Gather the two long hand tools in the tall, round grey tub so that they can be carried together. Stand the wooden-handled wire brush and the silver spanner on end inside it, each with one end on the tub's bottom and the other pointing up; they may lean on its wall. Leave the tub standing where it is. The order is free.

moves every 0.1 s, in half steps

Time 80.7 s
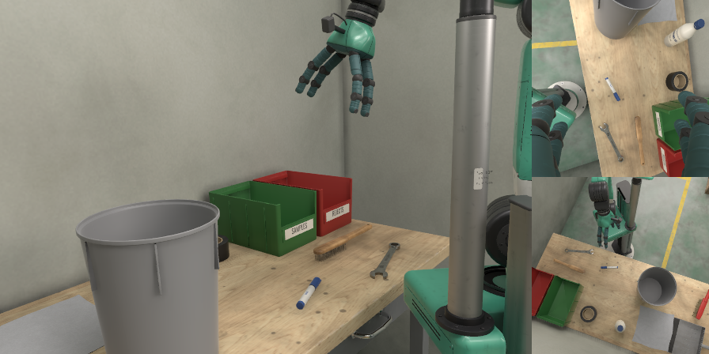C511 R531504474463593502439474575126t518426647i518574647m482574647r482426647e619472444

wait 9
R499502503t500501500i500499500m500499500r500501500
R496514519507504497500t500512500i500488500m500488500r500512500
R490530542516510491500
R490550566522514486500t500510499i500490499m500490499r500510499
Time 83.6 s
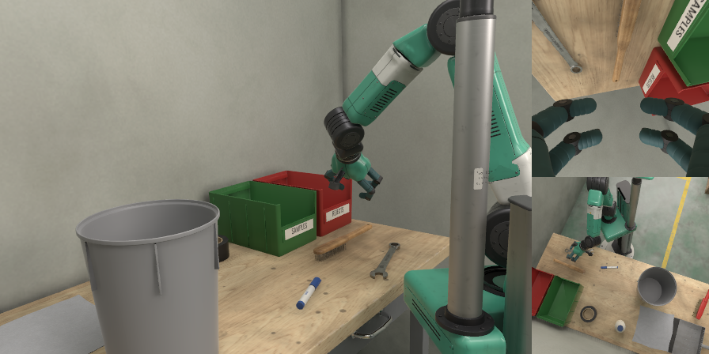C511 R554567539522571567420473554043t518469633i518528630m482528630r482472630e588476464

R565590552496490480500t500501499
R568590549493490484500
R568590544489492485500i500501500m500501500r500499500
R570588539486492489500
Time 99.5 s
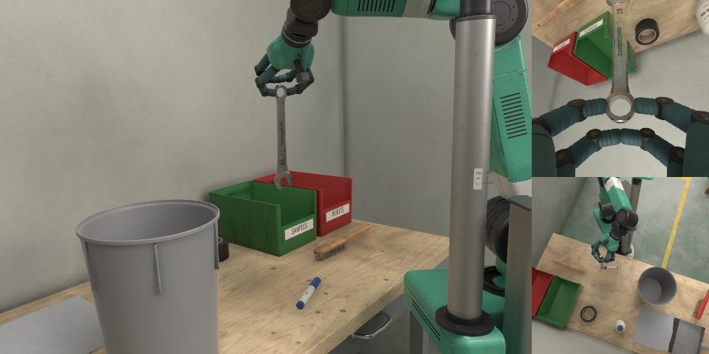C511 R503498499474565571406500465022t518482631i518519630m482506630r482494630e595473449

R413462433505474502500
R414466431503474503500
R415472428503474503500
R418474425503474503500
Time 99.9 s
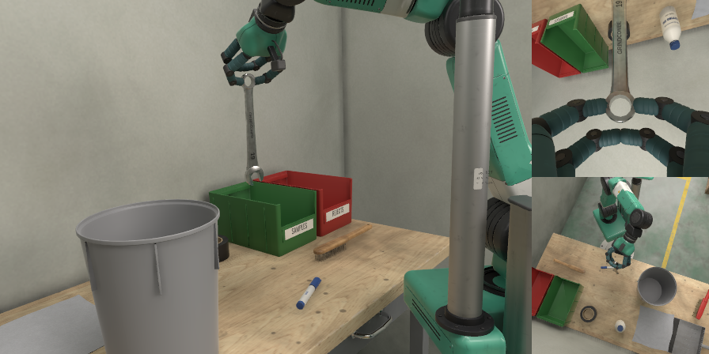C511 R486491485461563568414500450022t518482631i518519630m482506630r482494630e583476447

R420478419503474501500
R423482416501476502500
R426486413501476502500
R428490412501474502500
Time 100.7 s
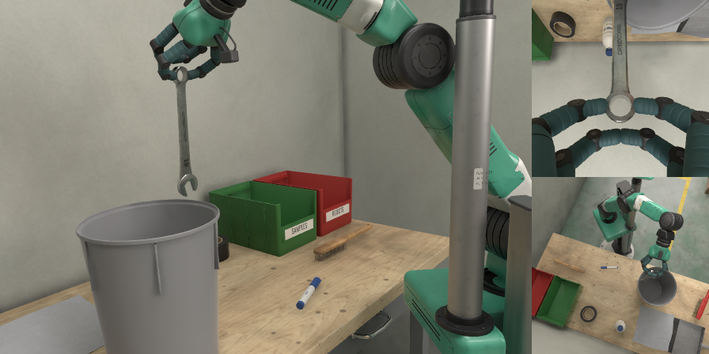C511 R457488450440562551435501424022t518482631i518519630m482506630r482494630e558488434

R460506430498482501500
R470504448500486500500
R485502472500492500500
R493502490
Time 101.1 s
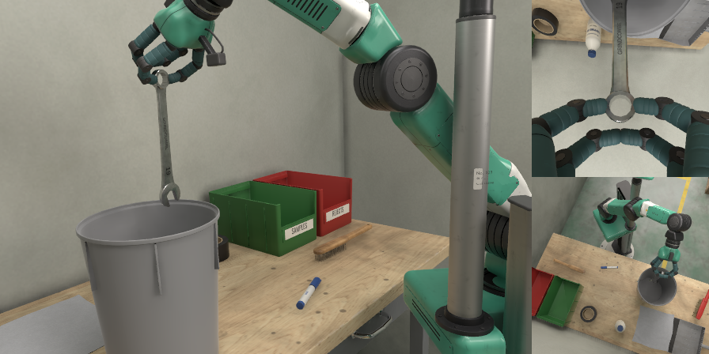C511 R452489440436562546442501419022t518482631i518519630m482506630r482494630e549496429

hold
hold
hold
R492514501t500509495i500488496m500490494r500510494
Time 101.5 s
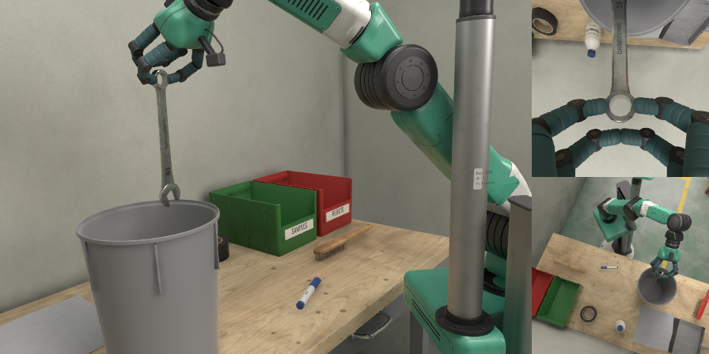C511 R452489441436562546442500419022t518482631i518519630m482506630r482494630e550496429

R485534505t500508495i500489496m500491494
R474560510497500497500t500508496m500491495r500509495
R467582510496500495500t500507496i500490496m500492495r500508495
R465596509494500492500
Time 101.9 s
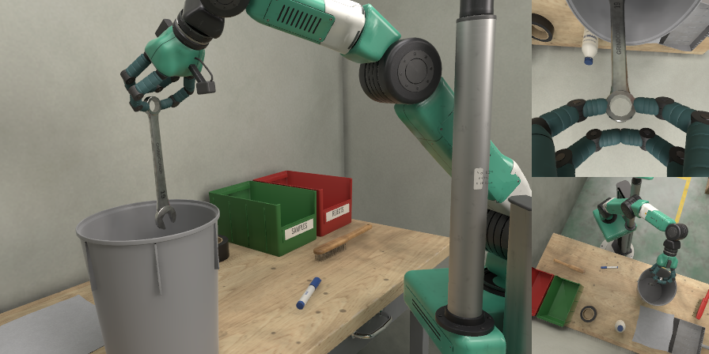C511 R446502442438564545441500419022t518482631i518520631m482506630r482494630e552494431

R469600509494500492500
R474602510491500491500m500493496r500507496
R475604509491500491500t500506497
R475606507493500490500
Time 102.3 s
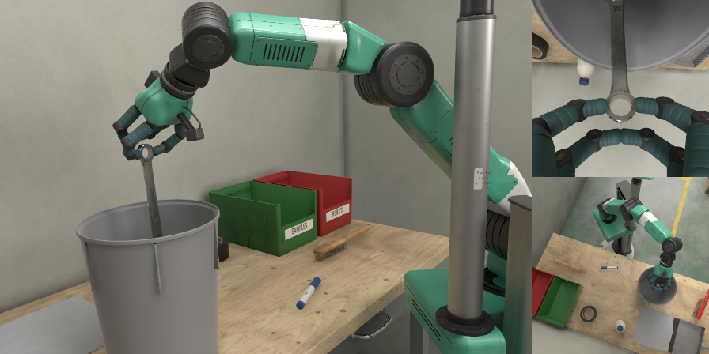C511 R441523444442570542441500419022t518482631i518520631m482506630r482494630e550495433

R478606505493498490500
R482606504494498492500i500491496
R485602507495500494500
R489598505496500495500
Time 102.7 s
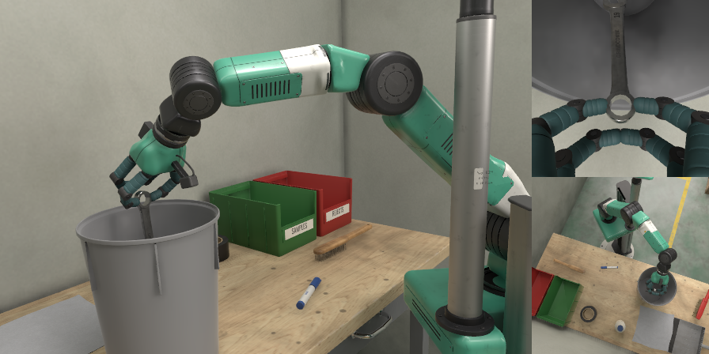C511 R437544445446574539441500419022t518482631i518520631m482506630r482494630e546498434

R492588501
R497570499499500498500
R500552500
R500528500
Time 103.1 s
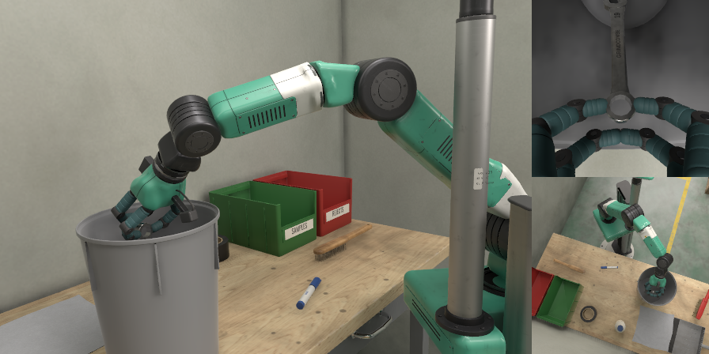C511 R436558445447575539441500419022t518482631i518520631m482506630r482494630e544500435

R500510500
hold
hold
R500500500
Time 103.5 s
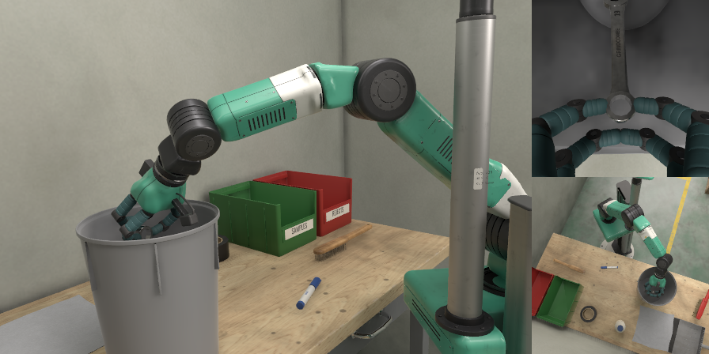C511 R436558445446575539441500419022t518482631i518520631m482506630r482494630e544500435

R500504500
R500508500
R500510500
R502508499
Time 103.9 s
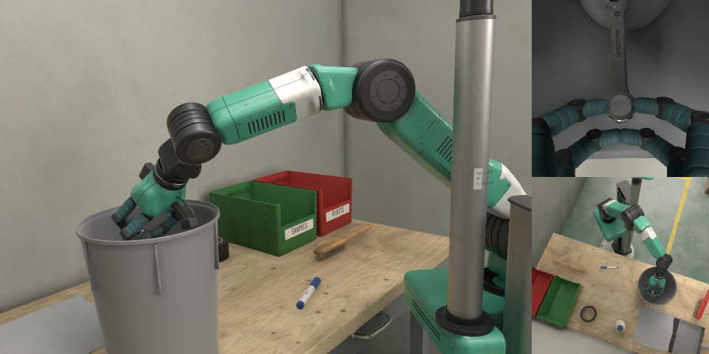C511 R436560445446575539441500419022t518482631i518520631m482506630r482494630e543501435

R502508499
R500498500
hold
hold
